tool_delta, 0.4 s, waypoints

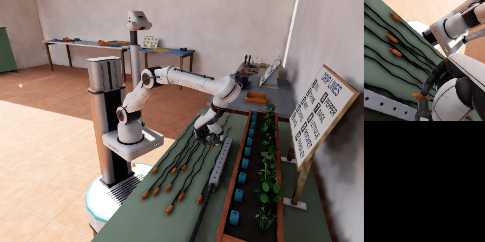R 159 516 846, 39 92 5, -79 31 52, 0, tips 24 51 155, 28 76 158, 9 64 89, -14 61 79, -31 59 72. Base. Camera 1420, 1 43 90, 100 -3 0

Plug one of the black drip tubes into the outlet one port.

R409493505509462533500t501513494i501487492m500499500r500500500l501499501 B500500500
